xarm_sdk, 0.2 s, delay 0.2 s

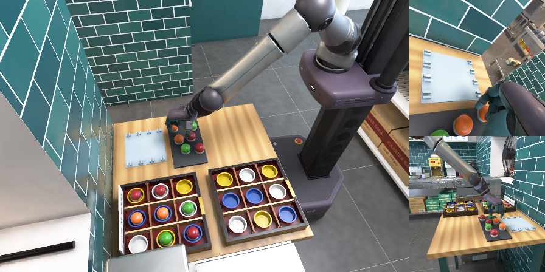R 667 153 69, 4 -2 -100, 84 -55 4, 31, tips 15 15 124, 15 78 125, 6 44 75, -10 40 66, -22 39 60. Base. Camera 659 815 831, -8 -64 -77, -99 13 0
arm.set_servo_cartesian([666.6, 152.9, 68.7, 177.5, -0.1, 56.8])
arm.set_gripper_position(274)
arm.move_thumb(15.0, 15.1, 124.4)
arm.move_index(15.0, 78.3, 125.1)
arm.move_middle(6.4, 43.7, 74.5)
arm.move_ring(-10.0, 40.1, 66.2)
arm.move_little(-21.6, 38.9, 59.9)
base.move(0.0, 0.0, 0.0)

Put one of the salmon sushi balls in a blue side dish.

arm.set_servo_cartesian([668.1, 153.5, 42.4, 177.5, -0.1, 56.8])
arm.set_gripper_position(218)
arm.move_thumb(15.0, 22.1, 124.4)
arm.move_index(15.0, 72.3, 125.1)
arm.move_middle(5.9, 43.7, 74.3)
arm.move_ring(-9.9, 39.9, 65.6)
arm.move_little(-21.3, 39.3, 59.7)
base.move(0.1, 0.0, 0.0)
